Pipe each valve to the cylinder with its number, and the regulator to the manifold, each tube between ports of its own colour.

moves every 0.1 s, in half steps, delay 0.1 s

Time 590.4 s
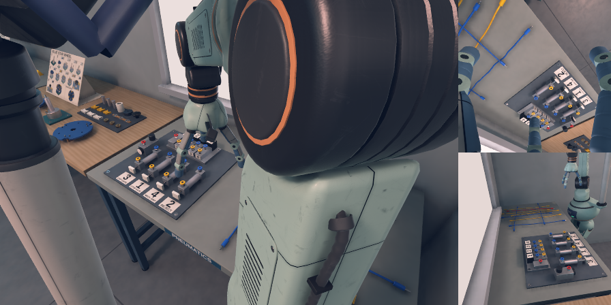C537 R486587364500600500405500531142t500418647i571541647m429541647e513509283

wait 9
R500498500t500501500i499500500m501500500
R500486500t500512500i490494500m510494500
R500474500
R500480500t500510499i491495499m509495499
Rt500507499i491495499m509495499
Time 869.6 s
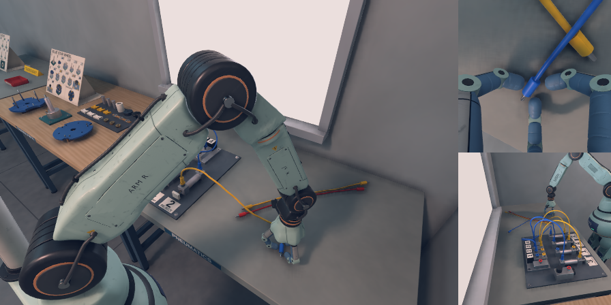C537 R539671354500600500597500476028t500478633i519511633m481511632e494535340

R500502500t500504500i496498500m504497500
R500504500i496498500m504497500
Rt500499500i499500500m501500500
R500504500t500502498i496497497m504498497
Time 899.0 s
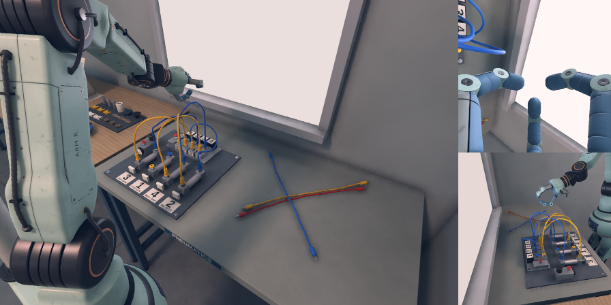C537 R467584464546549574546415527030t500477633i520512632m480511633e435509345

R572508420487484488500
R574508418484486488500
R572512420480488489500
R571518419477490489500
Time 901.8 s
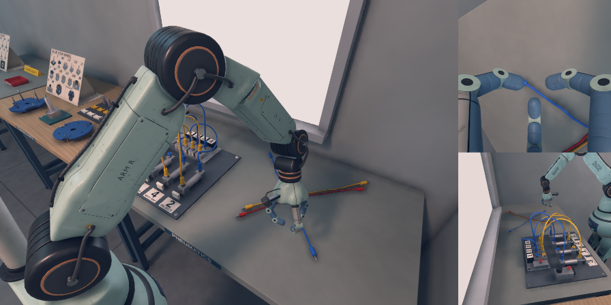C537 R543647356508593464490536593030t500477633i520512632m480511633e481528346

R522530468476492499500
R520528467480496501500
R521530463487502502500
R520530464493506502500
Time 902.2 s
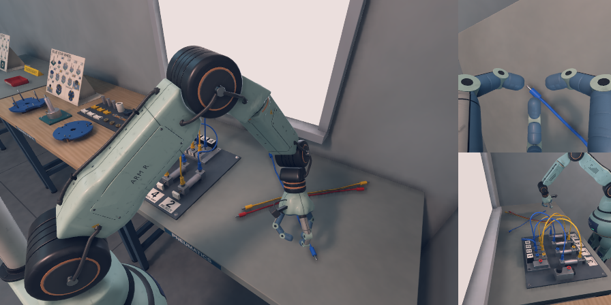C537 R547653348509586449486551585030t500477633i520512632m480511633e488536350

R515518478497506500500
R504506493
hold
hold
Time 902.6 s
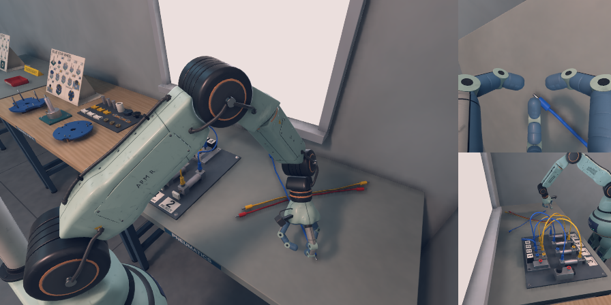C537 R550656344507585448488553584030t500477633i520512632m480511633e492540349

B501500500
B510500500
R501500501 B524501499
B536501499
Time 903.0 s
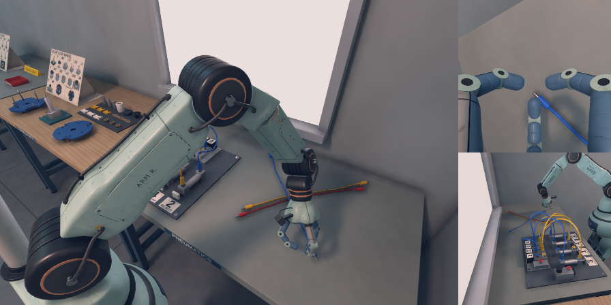C537 R551656346508585448488553584030t500477633i520512632m480511633e493540351

B539501499
B531501500
B515501500
hold
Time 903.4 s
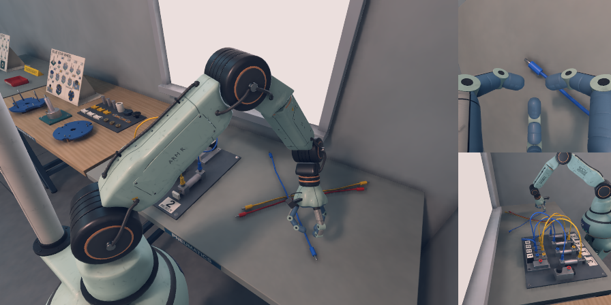C537 R560657360507585447488553584030t500477633i520512632m480511633e502540363

hold
hold
hold
hold
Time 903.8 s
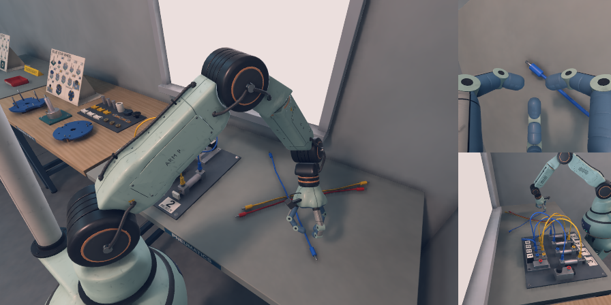C537 R559656358507585448489553584030t500477633i520512632m480511633e502540364

hold
hold
R497512509499498501500
R496524513
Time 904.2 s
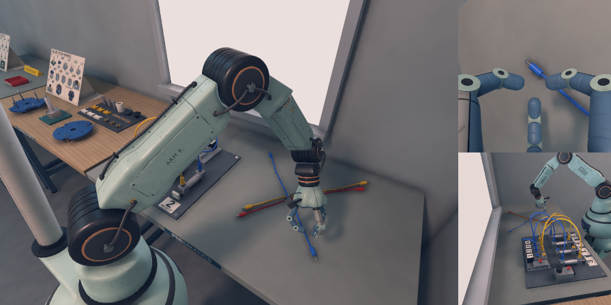C537 R559656359507585448488553584030t500477633i520512632m480511633e502540364

R499524501
R502516489501500499500
R502508489
hold
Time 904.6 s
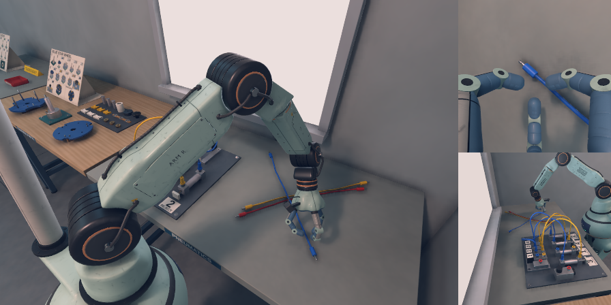C537 R559661358508585447488553584030t500477633i520512632m480511633e503543365

hold
R506516479500502500500
R513534457
R512542464500502500500
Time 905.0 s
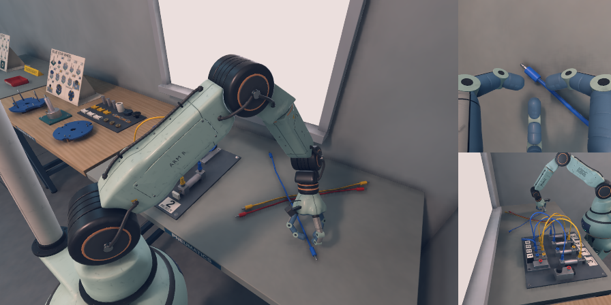C537 R560663355507585447488553584030t500477633i520512632m480511633e504543364

R505538483t500506500i496497500m505498500
R503524494
R500512497t500505500i496498500m504498500
R499510499t500504500i496498500m504498500
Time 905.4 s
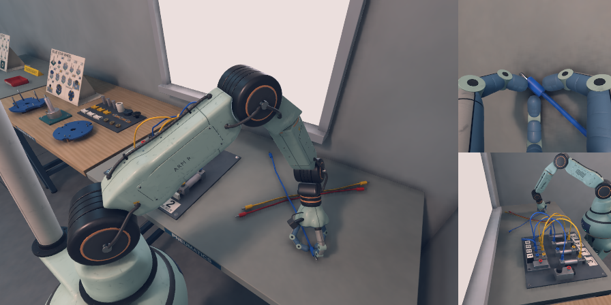C537 R561670352507585447489553584021t500482633i517509632m484509632e508548363

R499512499t500498500i496499501m504499501
Rt500498500i496499500m504499500
Ri496499500m504499500
Ri495500501m505500501
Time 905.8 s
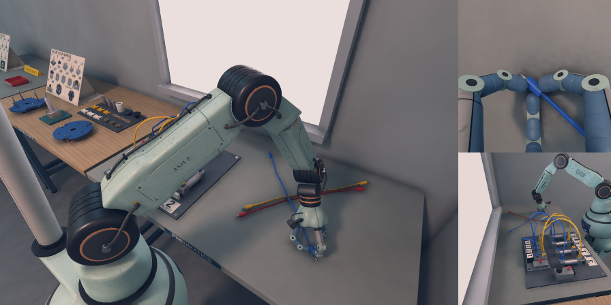C537 R561670352507585448489553584016t500481632i514505632m486505632e508548363

R500508497t500501500i498502499m502502499
R501502496t500503499i496500497m505500497
R501494496
R500484497
R500472500t500502499i495499497
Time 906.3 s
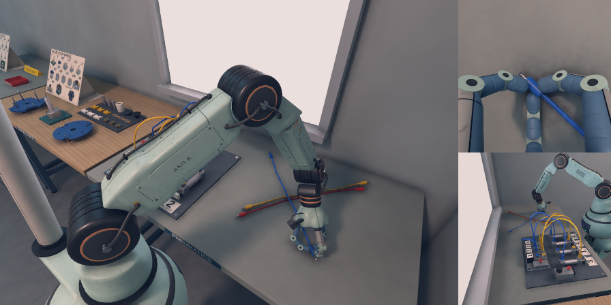C537 R561670351507585448489553584013t500483631i513505632m488505632e508548363

R499462501i494499497m505499497
R500458500t500502499m506498496
R500472500i493498496m507498496
Rt500502499i492498495m508497495
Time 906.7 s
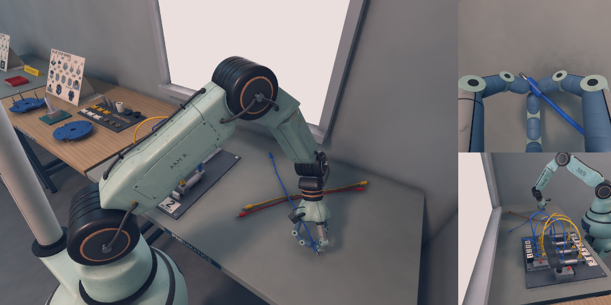C537 R561662351507585447489553584012t500485630i513505632m488505632e505543361

Ri491497495m509497495
Ri491497494m509497494
Rt500502499i490497493m510497493
R496486502510506498500t500502500i489497493m511497493
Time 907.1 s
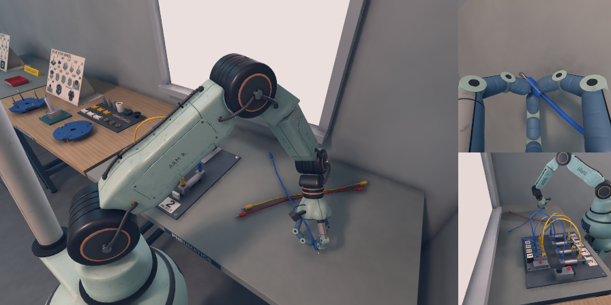C537 R561661351507585447489553584011t500486629i513505632m488505632e505542361

R490468505524514495500
R487456507531518491500
R486454506531520491500m511497492
R486454509531520491500
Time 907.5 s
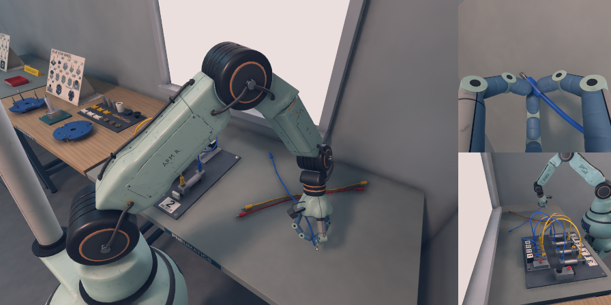C537 R559656353506591459498541591010t500487629i513505632m488505632e501535357

R486456509531520491500t500500501m512497492
R485454508531520488500i488497492
R485454505529520486500
R483454509529520486500m511498493
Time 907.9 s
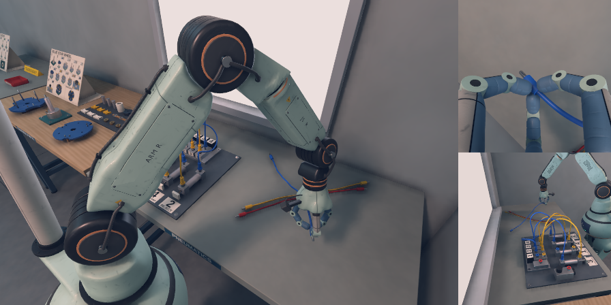C537 R556646355510598480515518597010t500487630i512505631m489504631e491523349

R485452510528520485500t500505498i489496493m510496494
R483452512526520484500t500506497
R481452515526520484500
R478452518526518484500i489495493m510494493
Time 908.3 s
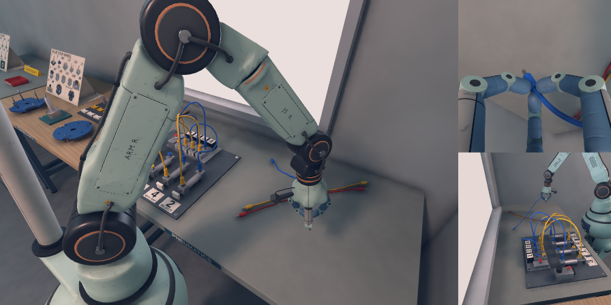C537 R553635358520598499531495595009t500487630i511505632m490506632e479514343

R478454520526518481500t500505498m511494493
R477452525526520481500i488495492
R474452531525518479500m511494492
R470450541525518477500
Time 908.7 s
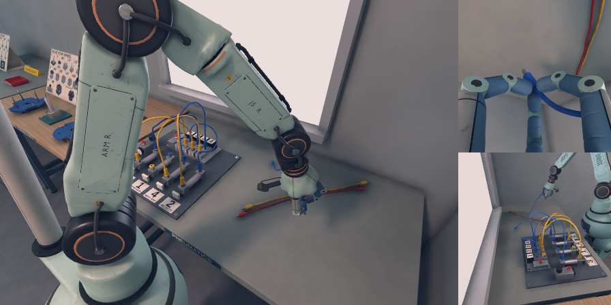C537 R549625363535593514542472586007t500488630i511505633m490505633e465507339

R466450548525518477500
R464454556525516479500
R464458565526514481500
R468468560524512484500
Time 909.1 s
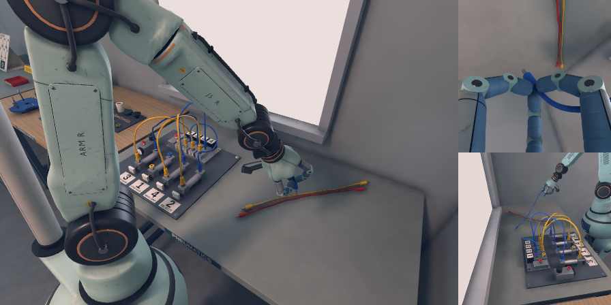C537 R542614373553582524546449573007t500488630i511505633m490505633e450503335

R475478550521506489500
R479484546518504492500
R479488543517504494500
R473488557521504492500
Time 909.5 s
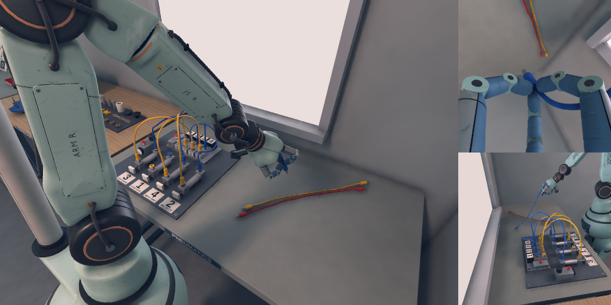C537 R537609384562572532545434560007t500488630i511505633m490505633e444503333

R464490582525508491500
R458494600525512491500
R458498603521514492500
R459500602518516492500
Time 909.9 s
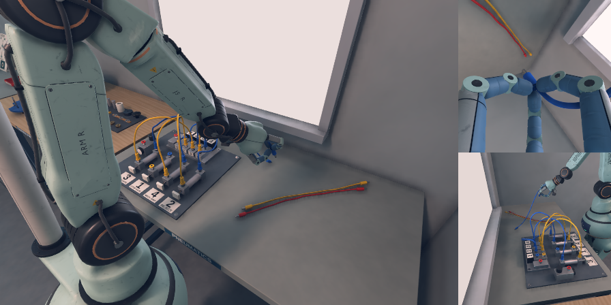C537 R530606401569562538544423545007t500488630i511505633m490505633e446503335

R458502603513520493500
R458502603510524493500
R458502603508528494500
R461502597508532497500
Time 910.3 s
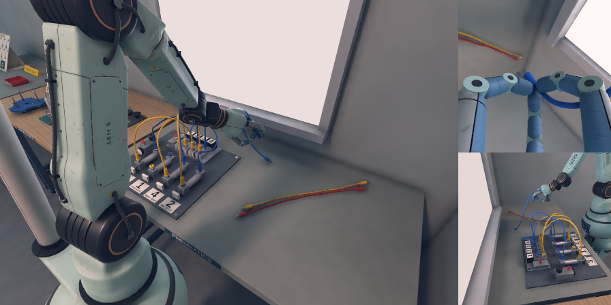C537 R521606423578554532546416530007t500488630i511505633m490505633e451507350

R463502592508536500500
R467500582509536503500
R471500574510534504500
R475502567510534507500
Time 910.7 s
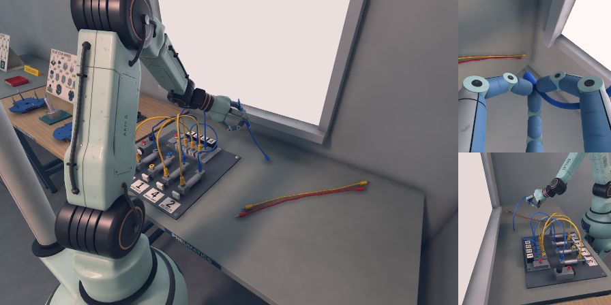C537 R513607443584552513551415512007t500488630i511505633m490505633e450515371

R478502564510534510500
R478500562510534512500
R479498557510532515500
R481498556512528517500
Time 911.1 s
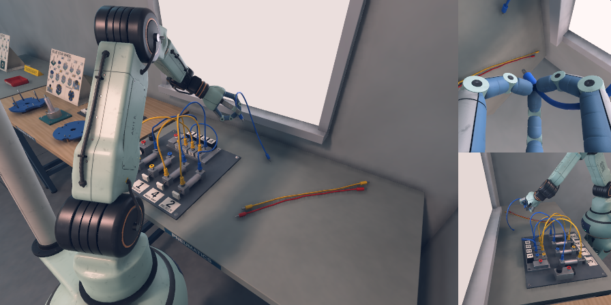C537 R507607457581558495558419492007t500488630i511505633m490505633e449526386

R479498560515524517500
R475500570516516512500
R467500585517502505500
R461500595520494499500
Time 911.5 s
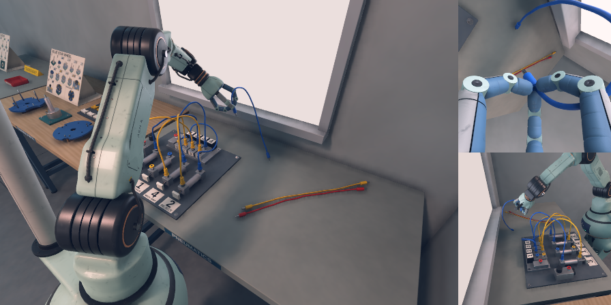C537 R502607470572568487564428473007t500488630i511505633m490505633e449537396

R456500599521490498500
R454504599521490498500
R449506595521490498500
R439510585520488499500
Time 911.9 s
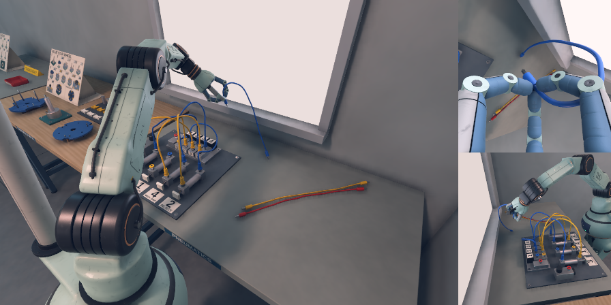C537 R492608491572569500565432466007t500488629i511505633m490505633e444550406

R426516570516486501500
R414524542506486500500
R406532510493484499500
R409534477484482499500
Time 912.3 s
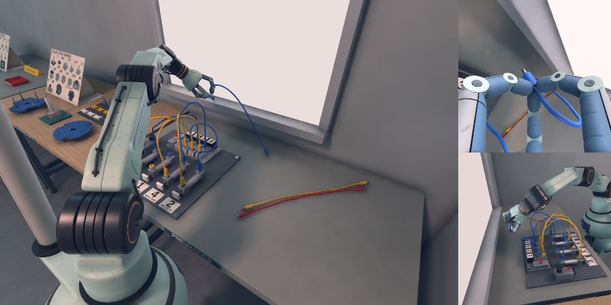C537 R476612506571569513569436466007t500488629i511505633m490505633e436561412

R414536455479484499500t500504499i489495492m510495493
R420544444474484498500t500505498i488494491m511495492
R429556450474486498500
R442566459477490498500i487494491m511495492
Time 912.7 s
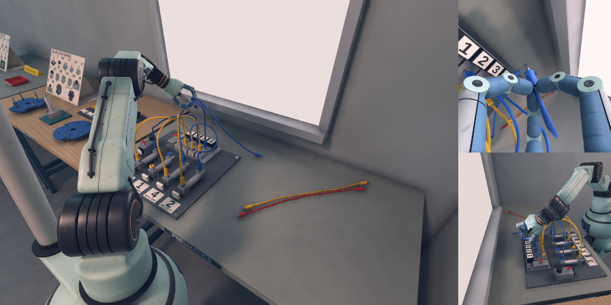C537 R457620498571570512571431485006t500488630i511505633m491504632e427555408

R461566474483494498500t500505497
R477562484487496499500t500504498i489495492m510496493
R486560489490496499500t500503499i490496494m508497495
R491552495491498497500
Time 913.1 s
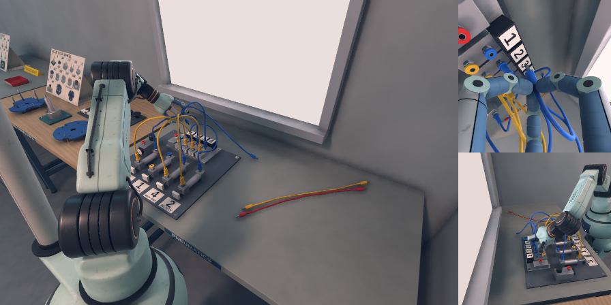C537 R447634492571570507570429499005t500489630i510505633m491503632e422558409

R493550496493500499500
R496540496494500500500t500504498i490495493m509497494
hold
R500502500
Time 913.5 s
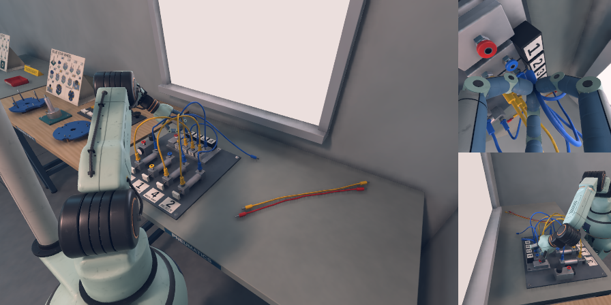C537 R446645490572569504569428503005t500489631i510505634m491503633e421565411

hold
hold
hold
hold
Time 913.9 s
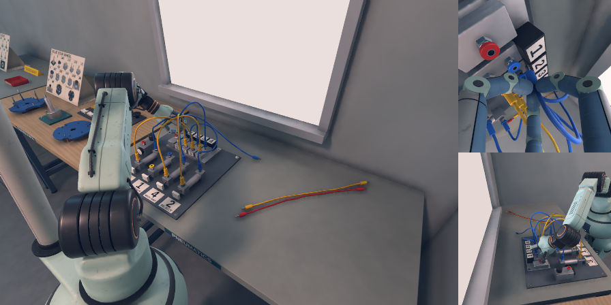C537 R446645490572569504569428503005t500489631i510505634m491503633e420566412

hold
hold
hold
hold
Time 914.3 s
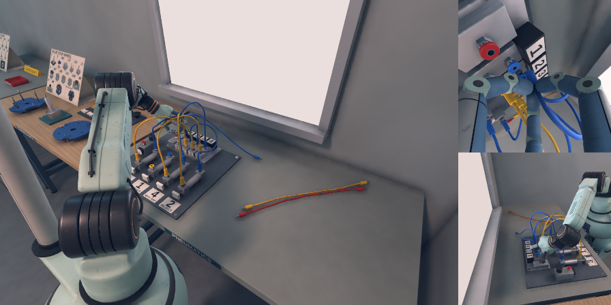C537 R446645490572569504569428503005t500489631i510505634m491503633e421566412

hold
hold
hold
hold
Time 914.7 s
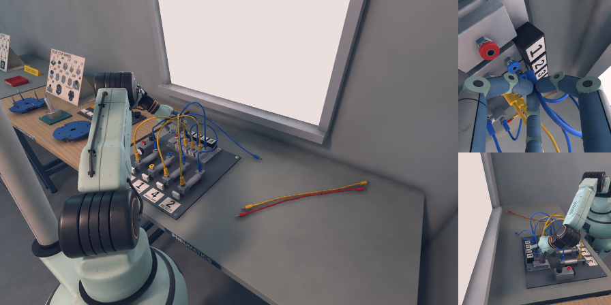C537 R446645490572569504569428503005t500489631i510505634m491503633e421566412

hold
hold
hold
hold
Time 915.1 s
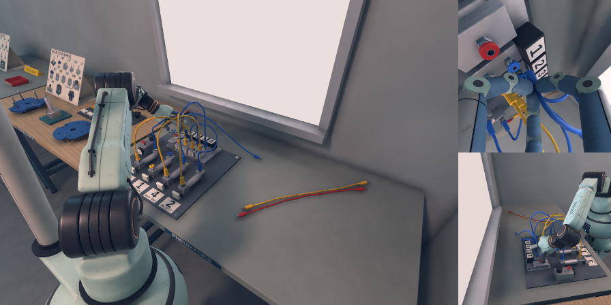C537 R446645490572569504569428503005t500489631i510505634m491503633e421566412

hold
R500494500495500509500
R500490500489500517500
R500490500486500520500
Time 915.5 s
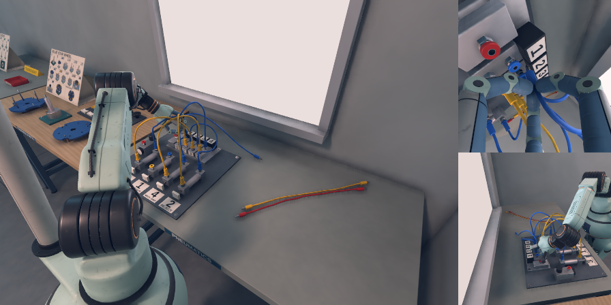C537 R445645490570571502571430505005t500489631i510505634m491503633e421565412

R500494500485500519500
R500496500486500520500
R500498500486500520500
R500500500486500520500
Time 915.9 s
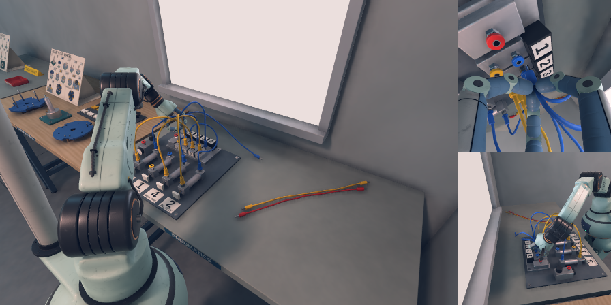C537 R445643490558581495581442511005t500489631i510505634m491503633e425566412

R500504500488500519500
R500502500492500512500
hold
hold
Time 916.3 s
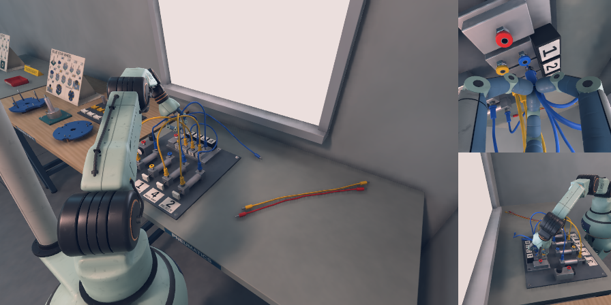C537 R445644490548587488587454516005t500489631i510505634m491503633e427570414

hold
Ri490497493m510498494
hold
hold
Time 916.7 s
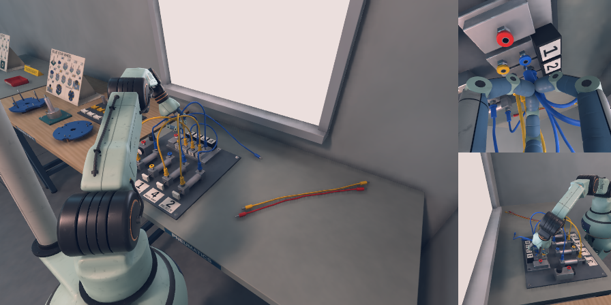C537 R445644490548587487588454516003t500491630i510503633m491502632e427570414

R501502501
R502504504
R503506506
R502506504
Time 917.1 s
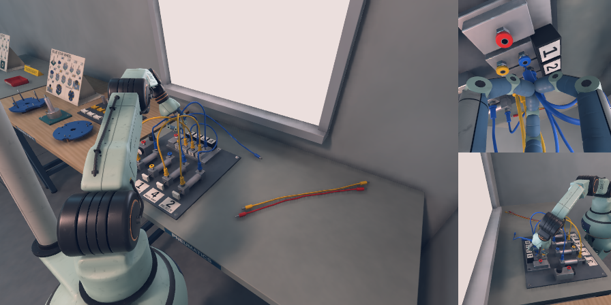C537 R445644490548587487588454516002t500491630i510503633m492502632e427571414

hold
hold
hold
R500502503t500503499i489496493m510497494
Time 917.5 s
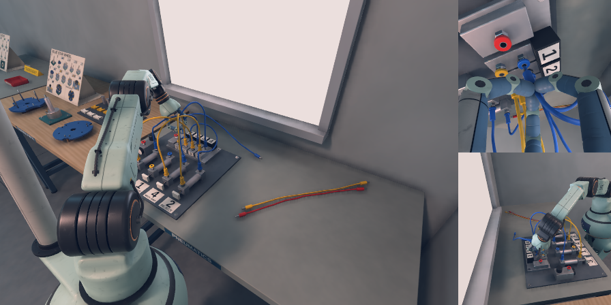C537 R445645491548587487588454516002t500491630i510503633m492502632e428572415

R500504503i489496492
R500508500
R501506496i488496492m511497493
R503506494
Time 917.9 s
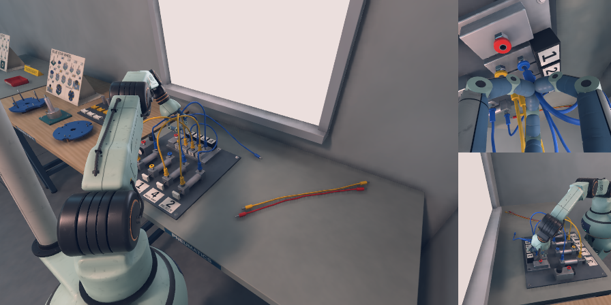C537 R445646491548587487588454516002t500491630i509503633m492502633e427573415

R503506494
R504506493t500503499
Rt500504498i487495491m512496492
Rt500505497i486494489m513495490
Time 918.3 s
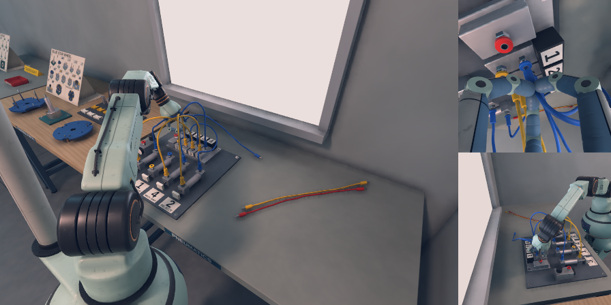C537 R445647490548587487588454516002t500492630i509503634m492502633e428571414

Rt500506497i485493488m514494489
hold
hold
R501504499i484493488m514494489
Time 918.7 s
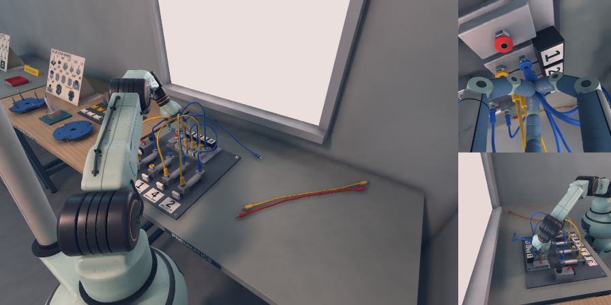C537 R446647490548587488588454516001t500492630i509503634m492502633e428571414

R503508497
R503510497
R503512497
R503516497
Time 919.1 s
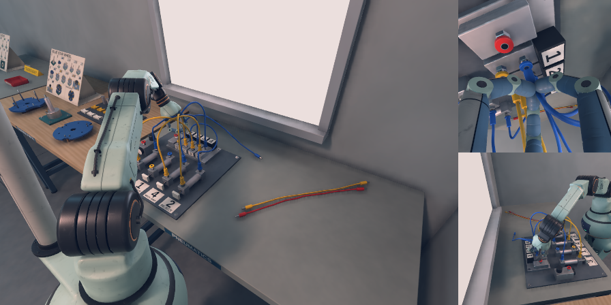C537 R446648490548587488588454516001t500492630i509504634m492502633e428571414

R503520497
R504522496
R506522497
R506520497
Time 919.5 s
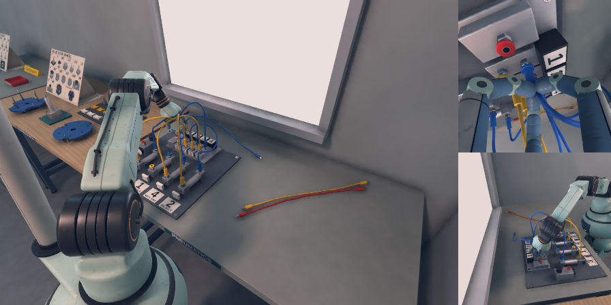C537 R445649490548587488588454516001t500493629i509504633m493503632e428571414

hold
hold
R503506497t500504498i486493489m513494491
R497494500499500499500t500498500i493497493m506498495
R486482503503498500500t500489503i504504498m494505499
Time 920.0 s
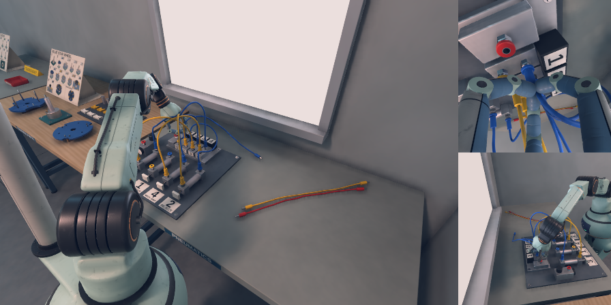C537 R445649490547587488588454516001t500493629i509504633m493503632e428571414

R473468505507494501500t500485504i510508499m488509500
R465448511510494501500t500488503i511508500m489510500
R467440518511496500500t500494501i508505501m492506501
R475428526514494500500m497502500
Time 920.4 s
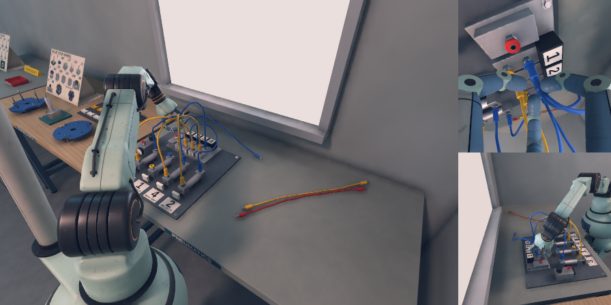C537 R441643491547588493587454517024t500479633i517509632m483509632e426566413

R482422527518490498500
R489440517518484490500
R496460510515476481500
R500470508514472480500
